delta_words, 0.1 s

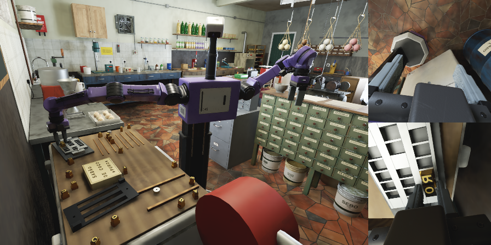R -661 504 967, 0 100 0, -69 0 -72, 27. L 555 224 941, 0 100 -1, -16 -1 -99, 94. Base. Camera 562, 1 36 93, 100 -3 0

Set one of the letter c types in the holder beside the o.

R right 18 up 32 near 1 cw 2 L right 0 B500500500
